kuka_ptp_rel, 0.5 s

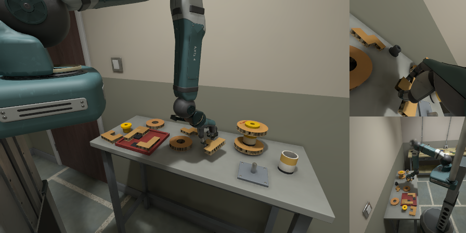R joints -5 64 119 -49 -9, 539 48 67, 16 -8 -98, 97 20 14, 17, tips 15 25 124, 15 70 126, 6 43 68. Torso joints 866. Base. Camera 113 -414 439, 45 81 -38, 87 -49 -1

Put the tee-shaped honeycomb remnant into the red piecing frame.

PTP_REL {A1 -14.31, A2 3.73, A3 9.11, A4 -22.27, A5 8.01}
GRIP(1.9)
